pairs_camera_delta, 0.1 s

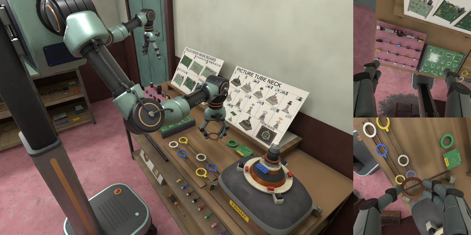R 159 76 886, 5 83 56, 99 -13 10, 41, tips 0 -29 145, 12 28 147, -12 29 147. L -162 -408 1333, 4 83 56, 69 38 -61, 126, tips 0 75 145, 12 -74 147, -12 -74 147. Base. Camera 760, -4 -83 -56

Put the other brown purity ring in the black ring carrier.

R: position x=+25 y=-13 z=-47 rotation rx=+0.3 ry=+6.2 rz=+4.3 grip=-15 thumb thumb_x=+0 thumb_y=+20 thumb_z=-6 index index_x=+0 index_y=-16 index_z=-4 middle middle_x=+0 middle_y=-16 middle_z=-4 | L: position x=+0 y=+0 z=+0 | base forward=+0 left=+0 turn_left=+0.0
